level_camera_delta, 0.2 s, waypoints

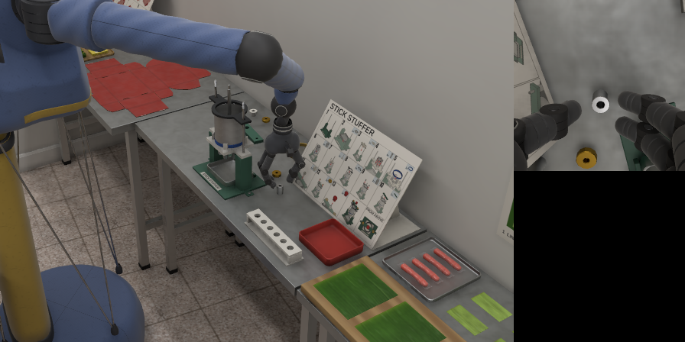R 89 1273 1864, 0 100 0, -97 0 -24, 37, tips 0 -31 176, 15 29 178, -15 29 178. Base. Camera 1330, 1 56 83, 100 -1 0

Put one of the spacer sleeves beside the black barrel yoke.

R501521500500500500501t500500500i500500500m500500500 B500500500
